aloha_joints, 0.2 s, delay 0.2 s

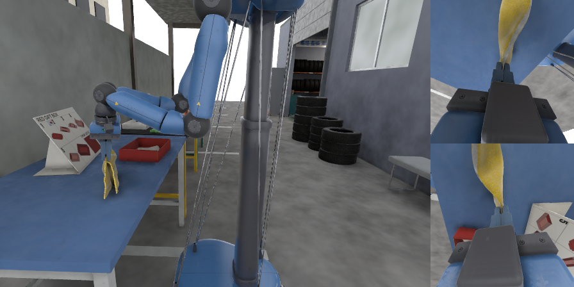R joints -25 20 87 1 -103 -86, 524 -5 961, 6 5 -100, 93 35 8, 5. L joints -5 2 111 3 -107 -66, 456 173 960, 10 -6 -99, -95 -31 -8, 5. Torso joints 790. Base. Camera 89 978 1232, -4 -97 -26, -100 3 3
[-0.085, 0.027, 1.942, 0.052, -1.860, -1.156, 0.05, -0.435, 0.350, 1.519, 0.018, -1.789, -1.493, 0.05, 0.790, 0.000, 0.000, 0.000]

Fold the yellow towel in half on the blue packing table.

[-0.040, 0.002, 1.984, 0.046, -1.853, -1.015, 0.00, -0.468, 0.466, 1.354, 0.026, -1.734, -1.636, 0.00, 0.790, 0.000, 0.000, 0.000]
